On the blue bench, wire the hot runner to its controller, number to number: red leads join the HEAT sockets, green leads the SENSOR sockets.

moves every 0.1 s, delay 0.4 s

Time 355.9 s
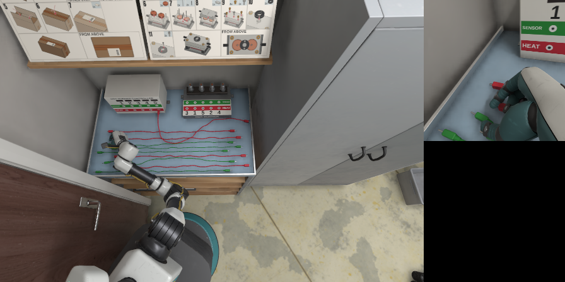C570 R360788352431572493491500600010t516529625i515565626m507543574r490540566l479539560e452787280

hold
R500502498
Rr500500501
hold
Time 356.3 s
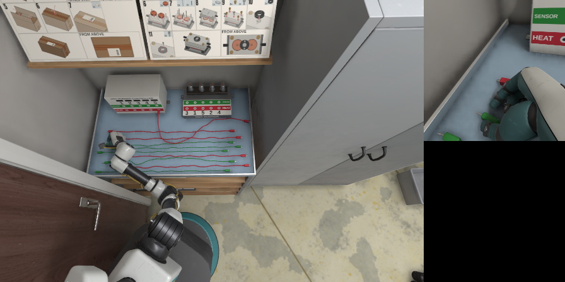C570 R355795353431572494491500600010t516529625i515565626m507543574r490540566l479539560e445787278

R501499498
R502493498
R507485496r500501500
R515477494
R522477492500500501500
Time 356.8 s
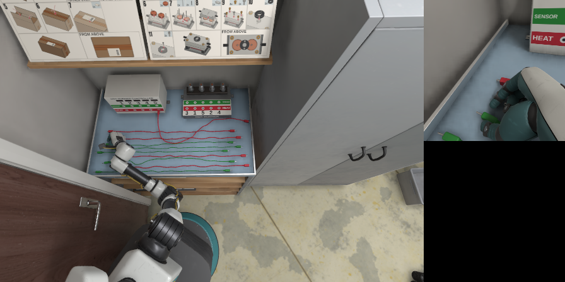C570 R355795353431572494491500600010t516529625i515565626m507543574r490540566l479539560e445787278

R524483491
R519491492
R509497495
hold
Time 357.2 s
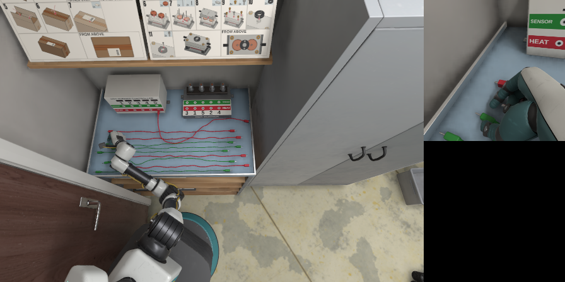C570 R357790352431572493491501600010t516529625i515565626m507543574r490540566l479539560e448787279

hold
R499499499
hold
hold
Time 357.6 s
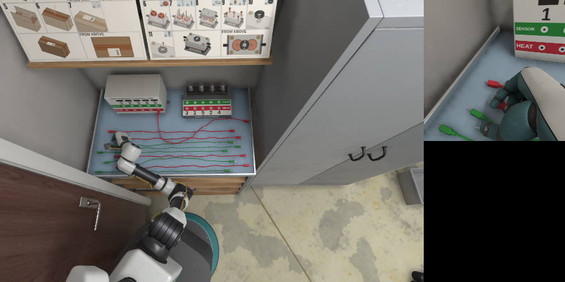C570 R365786350431572494491500600010t516529625i515565626m507543574r490541566l479539560e457787281

hold
hold
R490502503
R480507506
R475514507
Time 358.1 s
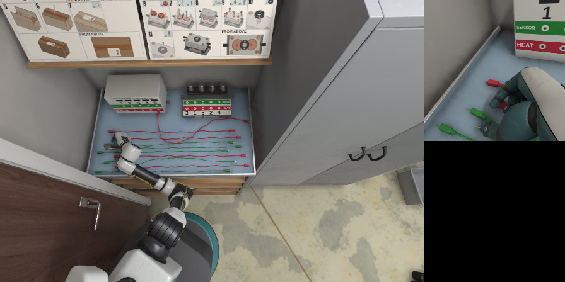C570 R365787350431572493491500600010t516529625i515565626m507543574r490541566l479539560e457787281

R478519505
R486517503
R495511501
hold
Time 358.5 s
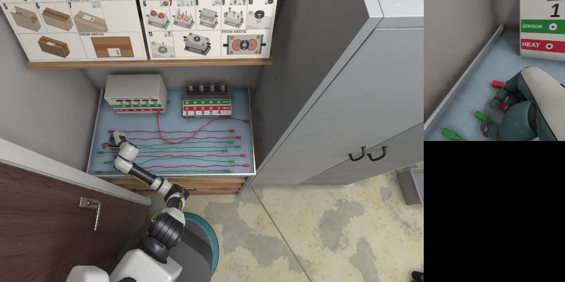C570 R360789352431572493491501600010t516529625i515565626m507543574r490541566l479539560e452787280

hold
R500502498
hold
hold
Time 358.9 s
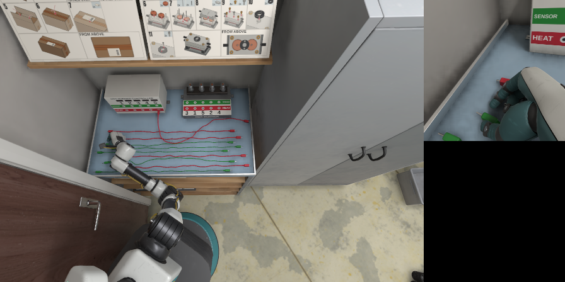C570 R355795353431572494491500600010t516529625i515565626m507543574r490540566l479539560e445787278

hold
R499502493499501495500r500499500
R498502489500501490500
R497502490500500490500
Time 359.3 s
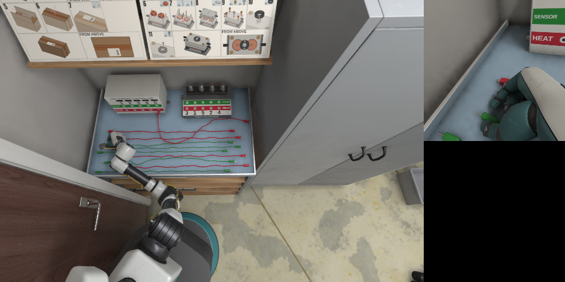C570 R355795353431572494491499600010t516529625i515565626m507543574r490540566l479539560e445787278

R498502494500500493500
R499502497499500496500t499500500r500501500
Rt499499500
hold
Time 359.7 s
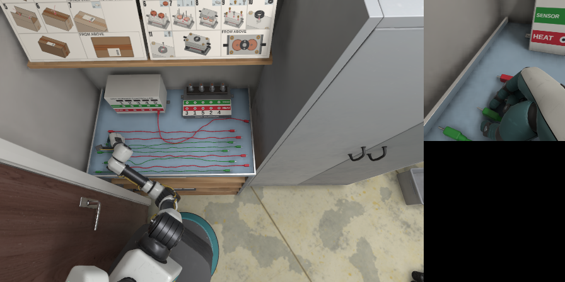C570 R354796351437578495491500600010t516529625i515565626m507543574r490540566l479539560e442788276

hold
Rt499505500i500495500
hold
Ri500494500
Rt499505500i500494500
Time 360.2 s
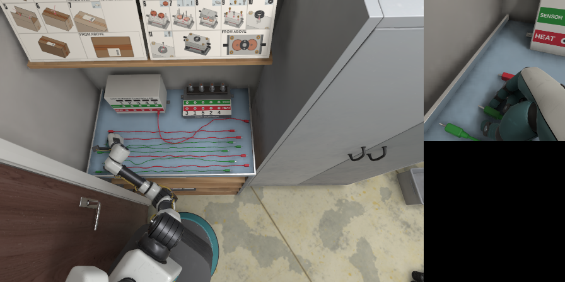C570 R354796351441581495491500600010t516529624i515565625m507543574r490540566l479539560e438787275

Rt499505500i500494500
Rt500505500i501493500
Rt500505498i501492497
Rt501516494i503482493m500500497r500500498l500501498
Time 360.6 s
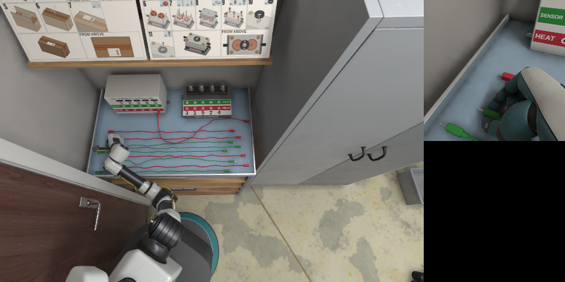C570 R354796351441580495491500600004t516534625i516561626m507543574r490540566l479539560e438787275

Rt502526488i505474487r500500497l501500497
Rt502529487i505473486m500500497l501500497
Ri505472486m500500497r500500497l501500497
R501501499m500500497r500500497
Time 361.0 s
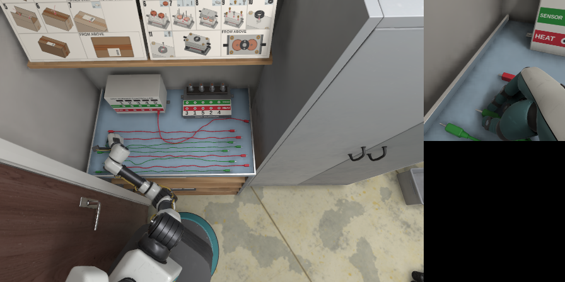C570 R354796351441580495491500600000t516536625i516558626m506543574r490540566l479539560e438787275

R500498500499502499500i505472486m500500497l500500498
R499493501498506498500m500500497r500500497l500500498
R502485505497512496500
R509477510495518495500t503520492i504479491m500500497r500501497l500501498
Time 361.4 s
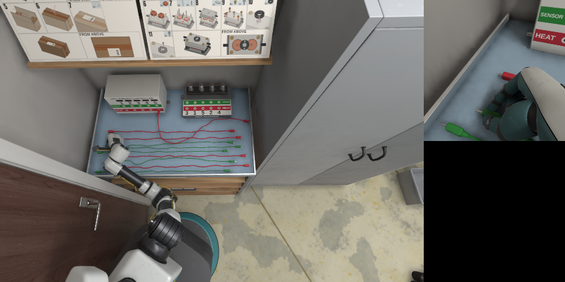C570 R354796350441581494491501600000t516537624i517557626m507544570r490540562l479539556e438787275

R520473516494523495500t503517494i503482493m500500497r500501497l500501498
R532474520495526495500t503515495i503484494m500500497l500501498
R541478523496526495500t502517494i503482493m500501498r500501498
R546482524497525496500t503520492i504479491m500501498l500501499
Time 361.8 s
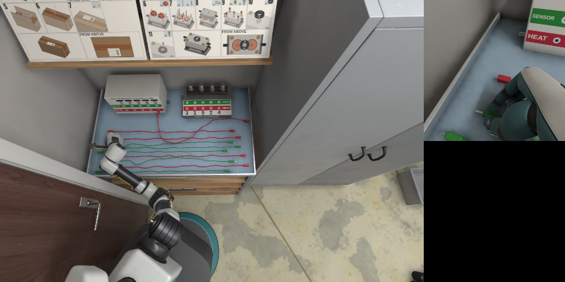C570 R355793353444583498503505600000t515537624i516557626m507544567r490540559l479539554e434786276

R548485524498523497500t503523491i504477490r499502499
R549487522500523497500t503521492i504479491
R549489521501523497500t502518493i503481492
R548491521501523498500t503520492i503479491
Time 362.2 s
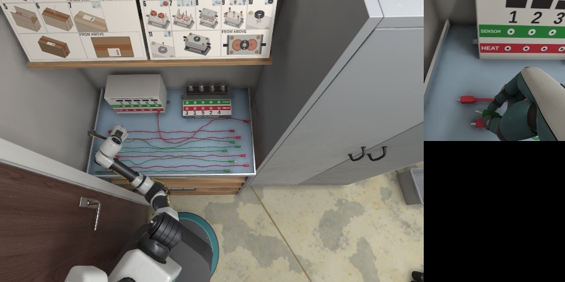C570 R368784362450586511538510592000t515537624i516557626m507544564r490541556l478541551e431782282

R549492522502523498500t502513496i502486495l500501500
R548492521503524498500
R547493521504525499500
R546493520505527499500
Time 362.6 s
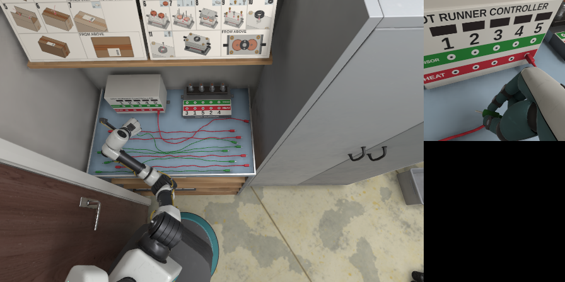C570 R388780372459588525565509575000t515537624i516557626m507545563r490543556l478541551e438779290

R540494518506528499500
R532495516508529499500
R521496511508525499500t503515495i503485495
R511497506506518499500
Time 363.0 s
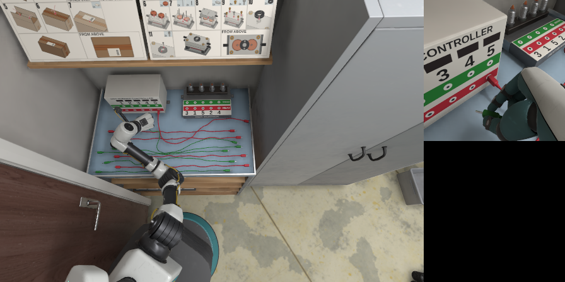C570 R408777382471587541587506549000t515536624i516557626m507545563r490543556l478542551e447775297

R504497502503510499500t502514495i502486495
R501498500502505499500
hold
R500498499500500500500
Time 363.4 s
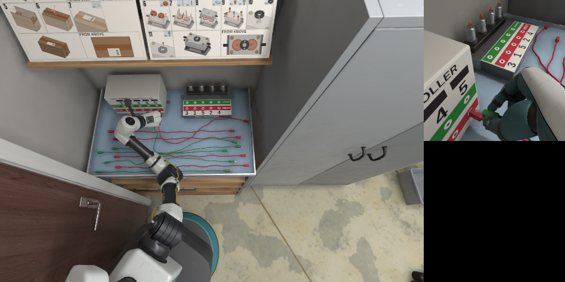C570 R421776388490582556599502515000t515537624i516558626m507545563r490543556l478542551e446772301

hold
hold
R499496501502502500500
R498494503504504500500
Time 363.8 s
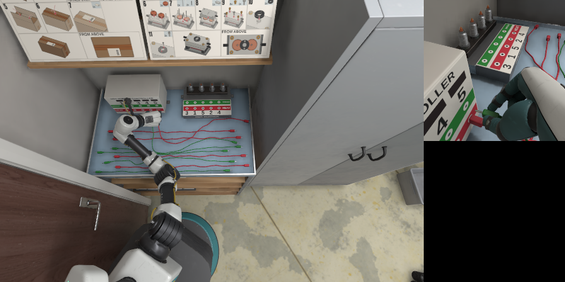C570 R422776389495581559600500508000t516537624i516558626m507545563r490543556l478542551e443771301

R498494504
R500497505
R501498505
R501498505
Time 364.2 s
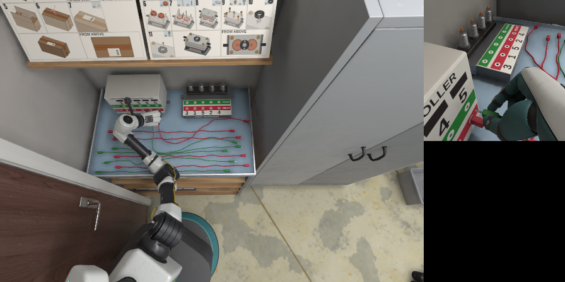C570 R421775390496580560600500506000t516537624i516558626m507545563r490543556l478542551e442770301

R500498504
R500498503
R500498501
hold
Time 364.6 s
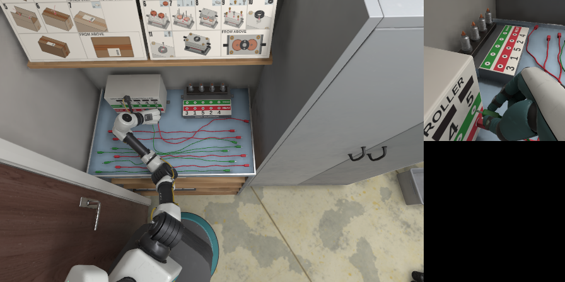C570 R421775392497579561600500505000t516537624i516558626m507545563r490543556l478542551e440769302

Rt504514495i503484494
Rt504517494i504481493
Rt504520492i504479491
Rt504524490i504475488
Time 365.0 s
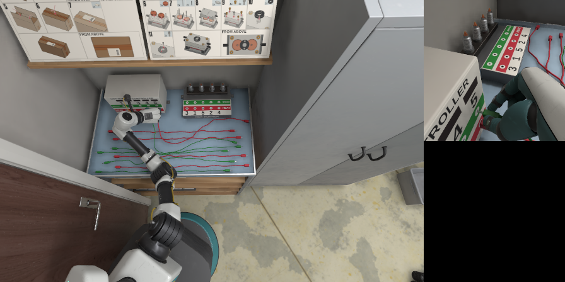C570 R421775394497579561600500505000t515537624i516558626m507545563r490543556l478542551e439768302

R499498502t504530486i503468483
R498498503t505533483i504465480
R499498503t506530485i507469484
R499499504t506533483i507466481
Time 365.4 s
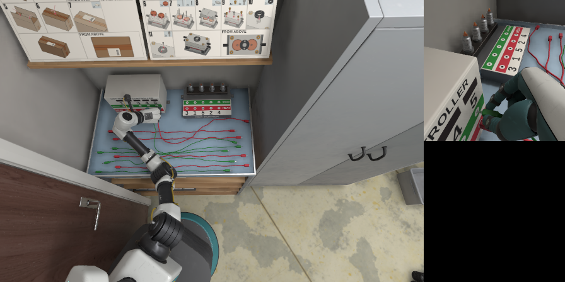C570 R421775394497579561600500504000t516538624i520558626m507545563r490543556l478542551e439768302

R499499504
R499499504
R499499505
R498499507
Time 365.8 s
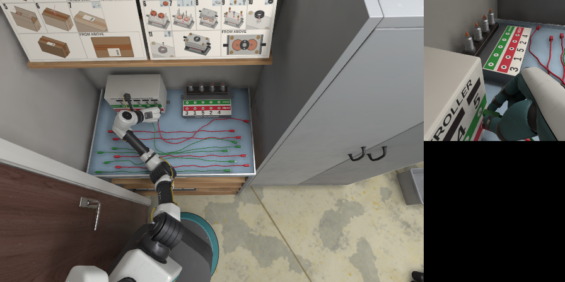C570 R421774395497579561600500504000t516538624i516557626m507545563r490543556l478542551e438767303

R498500508
R498500508
R498500508t506532484
hold
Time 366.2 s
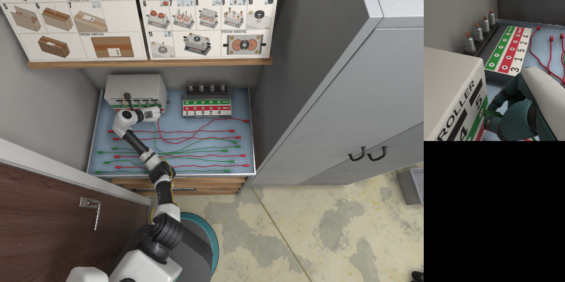C570 R421774396497579561600500504000t514538624i516557626m507545563r490543556l478542551e438766303

hold
hold
hold
Rt517530485
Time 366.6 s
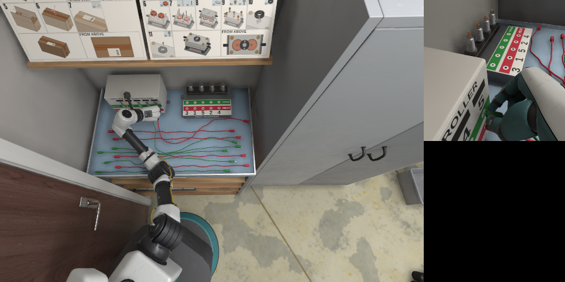C570 R421774396497579561600500504000t511539623i516558626m507545563r490543556l478542551e437765304

hold
hold
Rt514531484
Rt513531484
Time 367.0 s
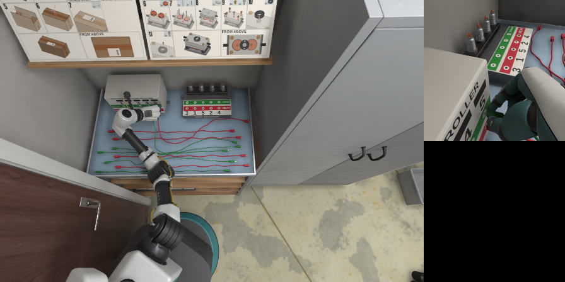C570 R421774397497579561600500504000t509539623i516558626m507545563r490543556l478542551e437765304

hold
hold
hold
hold
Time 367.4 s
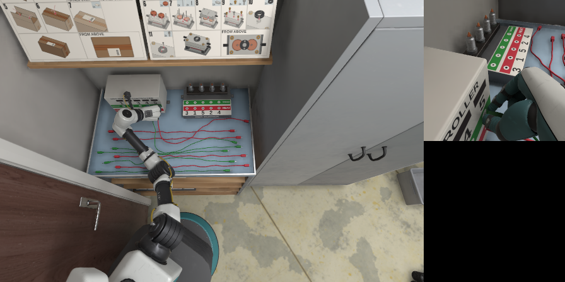C570 R421774397497579561600500504000t518538624i516557626m507545563r490543556l478542551e437765304

R499499500t506516494i503481493
R501498496500500500500t499500500i500499500
R501498496t499498500i500502500
R500498495t499496500i500504500
R500500489501502500500t498495499i499505499m500500502r500499502l500499501
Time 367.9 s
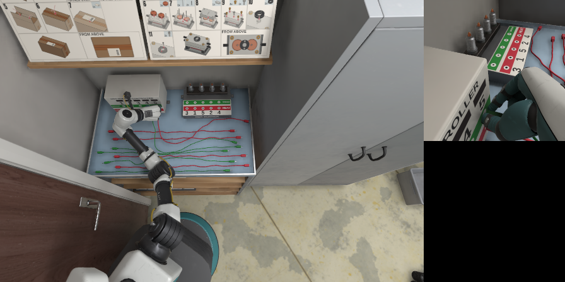C570 R421775397497579561600500504000t519538624i516557626m507545563r490543556l478542551e437765304

R501501484501503500500t497494500i499505499m500497504r501497503l501498504
R501501485t497496500i500502499m500499507r500498506l500499503
R501499489m500500504r500499504l501498505
Rt498500500i500499500m500500503r500500503l500500503
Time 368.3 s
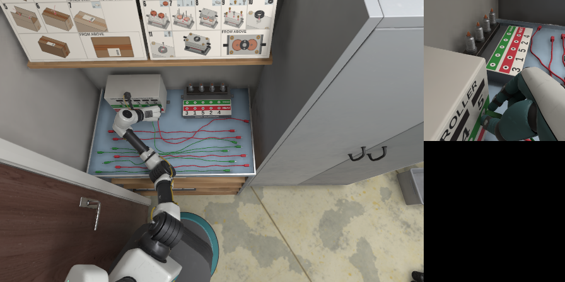C570 R421775396497580561600500504002t519535624i516560626m507545563r490543556l478542551e438766303

Rm499501504r500500502l500500503
R500498499r500500502l500500502
Rm500501503r500500502
Rm500500502r500500502
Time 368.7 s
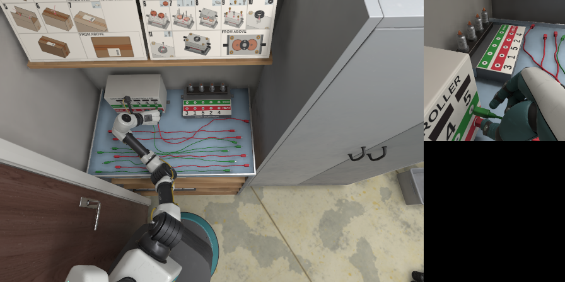C570 R421775391499579561600500502009t516530624i515564625m507543568r490540561l478540555e439769301

R500498498501500501500t500504500i500496500m500500502r500500502l501499502
Rr500500502
R500498499t500504500i500496500m500500501
Rt500504500i501496500
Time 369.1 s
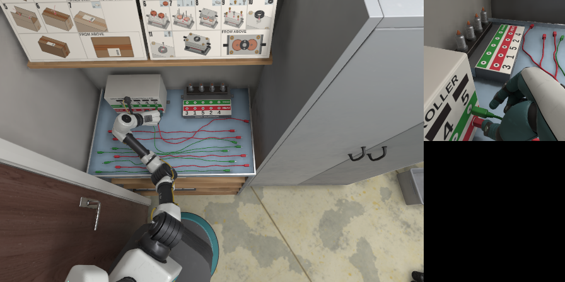C570 R421776391499579561600500502009t515530624i515563625m506544572r490540564l478540558e439769301

Ri501496500
R500498499t500504500i500496500
Rt500501499i500498499
R500498500t501505498i501494498m500500498r500500498l500500498
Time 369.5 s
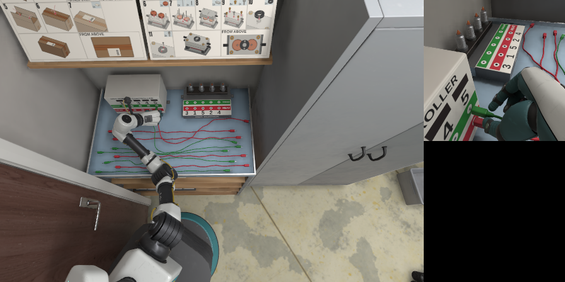C570 R421776391498579562600501502003t515534624i516559625m506544574r490540566l479539560e440770301

R500498501t501506498i501493498m500500497r500500497l501500497
R500498501t501507498m500500497
R500498501t502508498i501492497m500500497r500500497l501500497
Rt503509497i502491496m500500497r500500497
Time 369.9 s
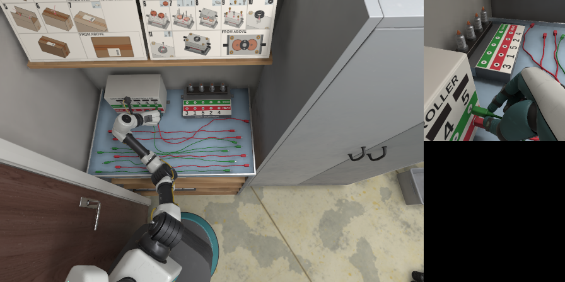C570 R421776391498579562600501502000t514535624i516557625m506544574r490540566l479539560e439769301

Rt503511497i502490496m500500497l500500497
Rt503512496i502490496m500500497r500500497
Ri502489496m500500497l500500498
Rt504515495i502486495m500500497r500501497l500501498
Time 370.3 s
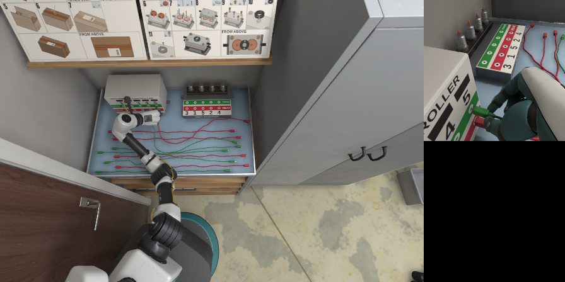C570 R421775391498579562600501502000t514536624i516556625m506544570r490540562l479539556e439769301

R501498501t505525489i504476488m500500497
R501498502t506532485i506470484
R501498503t506532484i507469483m500501498r499501499l500501499
R500498503i506469483
R500499504r500501499l500501499
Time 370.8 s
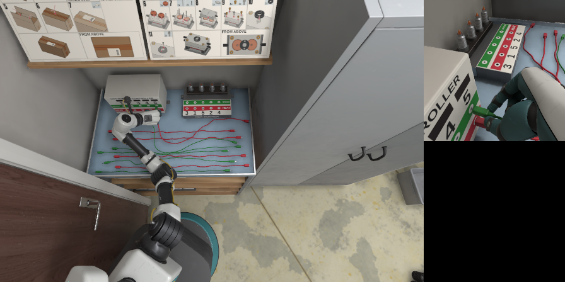C570 R421775391498579562600501502000t514537624i516556625m506544566r490540559l479539553e439769301

R500499505m500500499r500501499l500501499
R499499507
R499499507501500500500
R499498505
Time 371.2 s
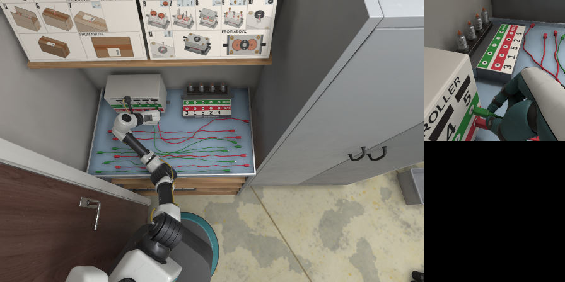C570 R421775392498579562600501501000t512538623i516556625m507545564r490541557l478541552e439769302

hold
hold
R499498500t508531485r500501500
R499498496t507521491i504479490m500500502r500500502l500499501
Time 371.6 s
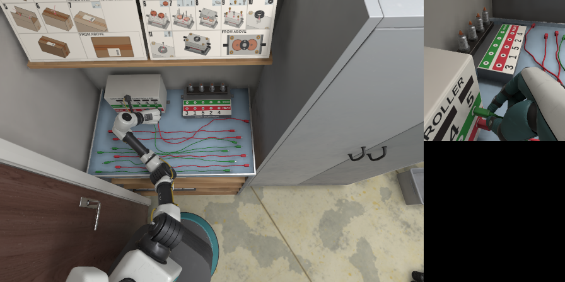C570 R422776393499579561600501501000t511538623i516556625m507545563r490542556l478542551e438768302

R500497496t505503499i501496498m500499506r500499506l501499503
R499495496t503492501i499508500m500497508r500497506l501498507
R499488494500498500500t502491501i498510501m500499508r500499507l500499504
R497481491500495501500t502491501i498510501
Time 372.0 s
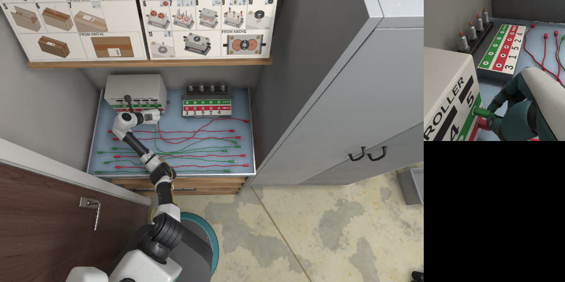C570 R421776393499579562600501501000t511538623i516556625m507545563r490542556l478542551e438768302

R492477486501486501500t500495501i499504501m500500502r500500502l500500502
R485476483501478501500t500499500m500500502r500500501
R478481482501472501500i500499500r500500501
R474488483501470502500l501500501
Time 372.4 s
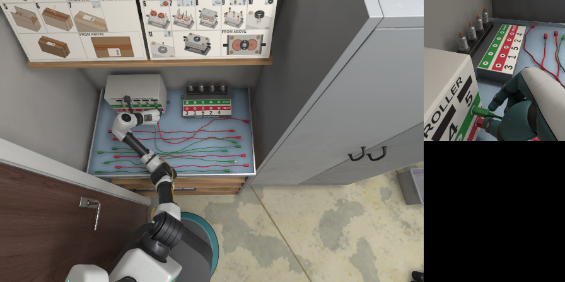C570 R421774392498578562600501502005t515532624i516561625m507543571r490540563l479540557e439769302

R471497485502469502500
R469501486502469502500
R468504487501469502500l500499501
R467506488501469502500
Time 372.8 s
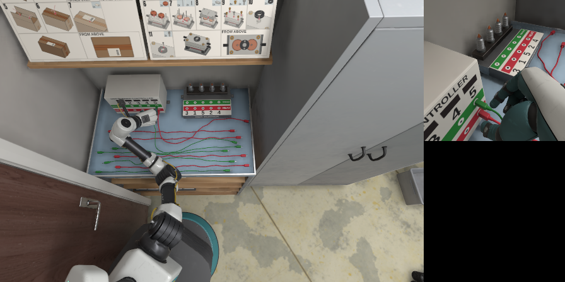C570 R415766386481578560596502528011t515528624i515566626m507543574r490540566l478540558e445772300

R467509489501469502500
R466511489502469502500
R466513490502469502500
R465515491501469502500
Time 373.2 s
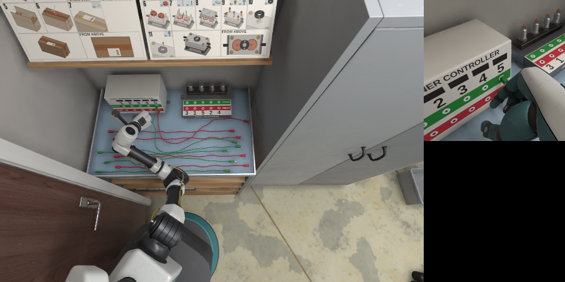C570 R401766380455576547575503566011t515529624i515565626m507543574r490540566l479539559e454776297

R466517492501470502500
R466519493501470502500
R467522494501470502500
R469522496501472502500
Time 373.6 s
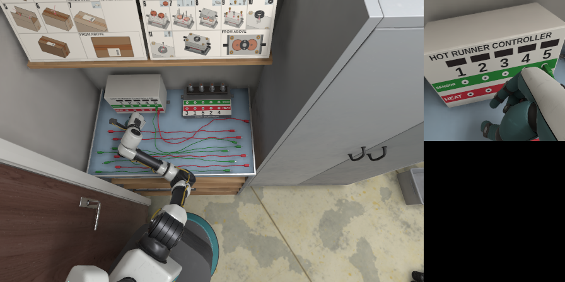C570 R387771375438574525540502592011t515529624i515565626m507543574r490540566l479539560e461776296

R478518498501480502500
R487512499501489502500
R495506499501495501500
hold
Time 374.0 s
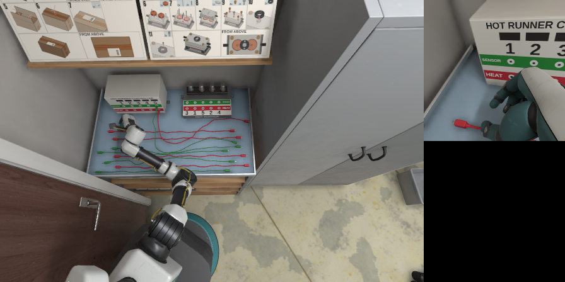C570 R372780371431573497498502600011t515529624i515565626m507543574r490540566l479539560e462776297

R500498499500500500500
hold
hold
R491504500
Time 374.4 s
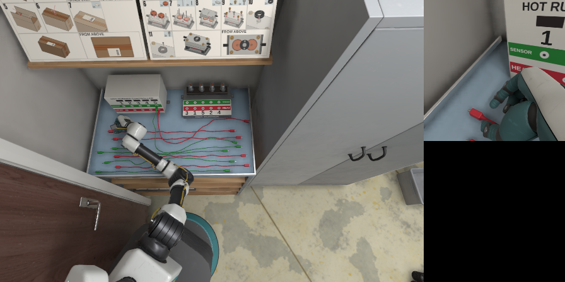C570 R366786371432571484478500598011t515529624i515565626m507543574r490540566l479539560e458775297

R482510500500501499500
R477517500
R479521500
R488519500
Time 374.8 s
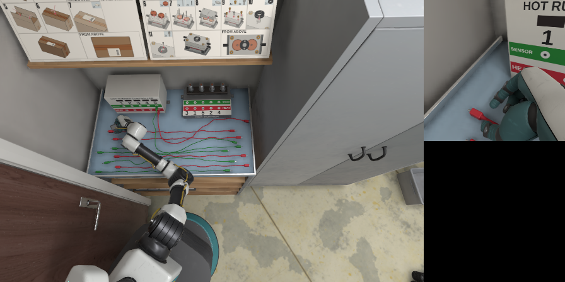C570 R366786371432571484478500598011t515529624i515565626m507543574r490540566l479539560e458775297

R496511499
R501504499
R501500498
hold
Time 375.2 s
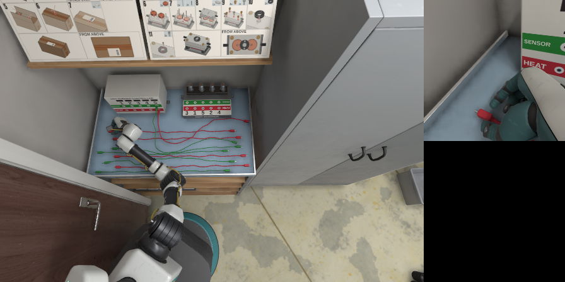C570 R358792371432572484478501598011t515529624i515565626m507543574r490540566l479539560e447777294

hold
Ri500499499
Rt500504500i501494500
hold
